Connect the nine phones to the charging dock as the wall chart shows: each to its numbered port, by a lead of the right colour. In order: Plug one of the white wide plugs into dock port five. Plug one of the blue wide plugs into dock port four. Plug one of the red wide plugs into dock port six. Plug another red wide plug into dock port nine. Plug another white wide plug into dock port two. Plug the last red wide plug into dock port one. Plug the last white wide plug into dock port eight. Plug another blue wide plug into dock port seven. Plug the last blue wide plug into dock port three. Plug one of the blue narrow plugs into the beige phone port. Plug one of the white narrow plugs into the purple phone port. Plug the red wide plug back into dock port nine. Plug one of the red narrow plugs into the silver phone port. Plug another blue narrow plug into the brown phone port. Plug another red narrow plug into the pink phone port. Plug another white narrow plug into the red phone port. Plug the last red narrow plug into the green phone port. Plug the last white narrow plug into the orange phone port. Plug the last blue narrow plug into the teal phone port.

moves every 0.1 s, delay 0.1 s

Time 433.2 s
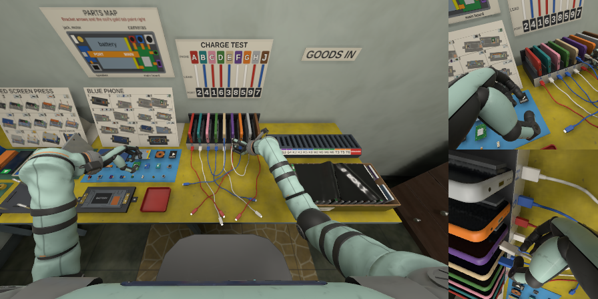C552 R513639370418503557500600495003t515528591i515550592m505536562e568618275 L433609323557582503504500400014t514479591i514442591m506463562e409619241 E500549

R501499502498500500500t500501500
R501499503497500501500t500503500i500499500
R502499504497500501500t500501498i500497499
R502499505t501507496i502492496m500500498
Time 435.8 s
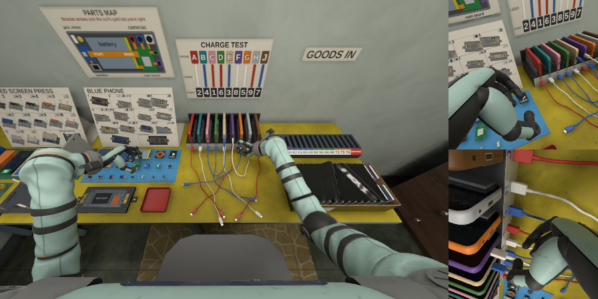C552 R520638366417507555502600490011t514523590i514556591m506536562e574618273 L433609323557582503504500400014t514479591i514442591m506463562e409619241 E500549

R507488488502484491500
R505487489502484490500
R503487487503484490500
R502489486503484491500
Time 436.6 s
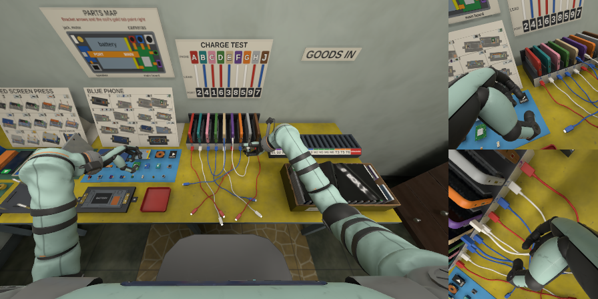C552 R524631352406531513532594509010t514523590i514556591m506536562e588612278 L433609323557582503504500400014t514479591i514442591m506463562e409619241 E500549

R502495484506484492500
R502496483506484493500
R501496483507484493500
R502497483507484493500
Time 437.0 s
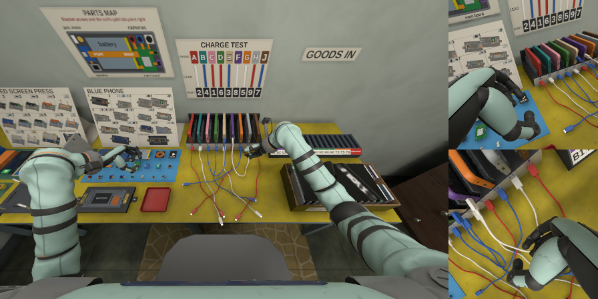C552 R524630346409540496538589524010t514523590i514556591m506536562e591610278 L433609323557582503504500400014t514479591i514442591m506463562e409619241 E500549

R502498483507484494500
R501498483508484495500
R501497483509484495500e503503494
R501497483509485495500
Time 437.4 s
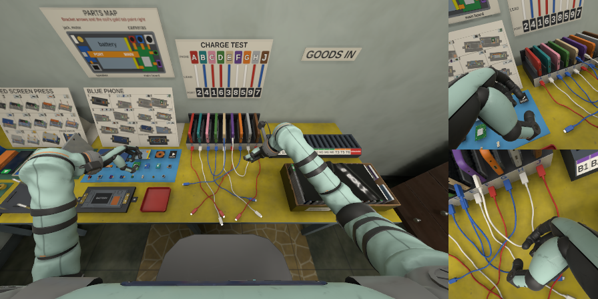C552 R525629337417552478538580546010t514523590i514556591m506536562e594610276 L433609323557582503504500400014t514479591i514442591m506463562e409619241 E500549

R501498482509485496500
R501498482509484496500
R501499483509484497500
R501500483509484498500
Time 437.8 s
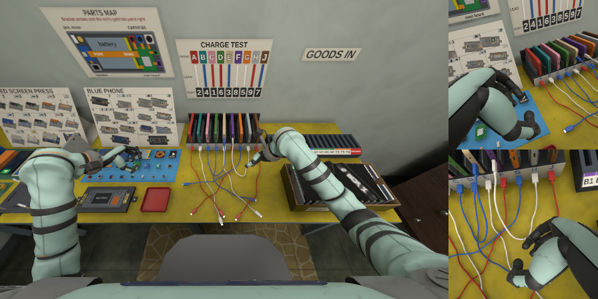C552 R526629330426560469531571563010t514523590i514556591m506536562e596610274 L433609323557582503504500400014t514479591i514442591m506463562e409619241 E500549

R501500482509484498500
R502502482510485498500e502507485
R502503483510485499500e501508483
R501503483510484500500e501507483
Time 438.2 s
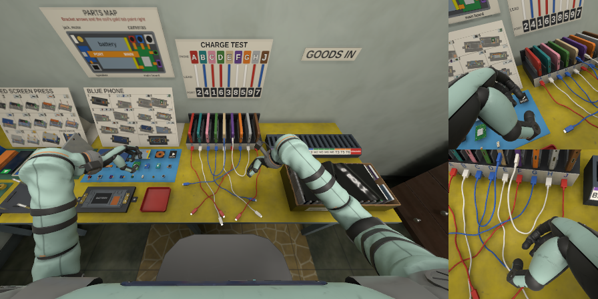C552 R527630322437568462517560578010t514523590i514556591m506536562e598612268 L433609323557582503504500400014t514479591i514442591m506463562e409619241 E500549

R500504483510484500500
R501506483510485501500
R501508484509485501500
R501510486509484502500
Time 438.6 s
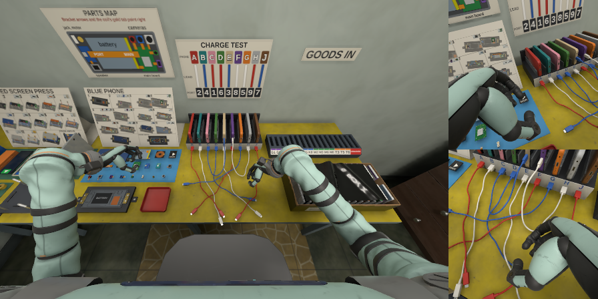C552 R527634314447574459494545589010t514523590i514556591m506536562e599616258 L433609323557582503504500400014t514479591i514442591m506463562e409619241 E500549

R501511487510484503500
R501511488510484503500e499507479
R501512489509484503500
R500513489509484504500
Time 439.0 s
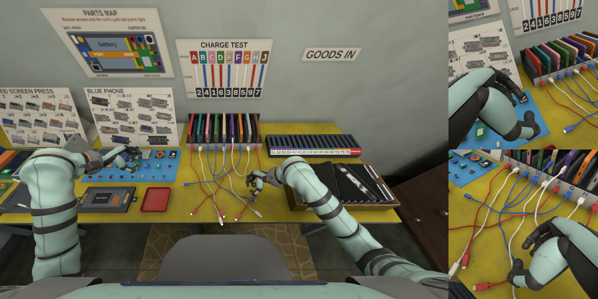C552 R528638310454578458474533591010t514523590i514556591m506536562e599618252 L433609323557582503504500400014t514479591i514442591m506463562e409619241 E500549

R500513489509485505500
R500513489509485505500
R499514490509484505500
R498514490508484506500
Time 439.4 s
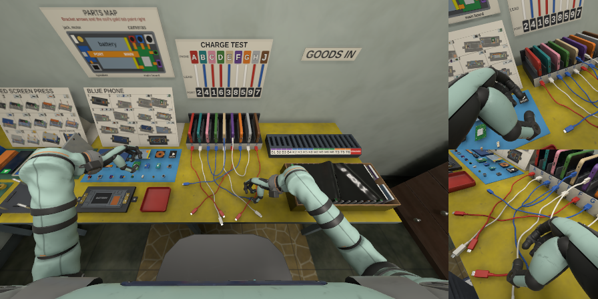C552 R528645305458581459451518585010t514523590i514556591m506536562e599619245 L433609323557582503504500400014t514479591i514442591m506463562e409619241 E500549

R497514490507485507500e496503492
R496514491506486506500e493504493
R495512492506489505500
R496507495503493503500
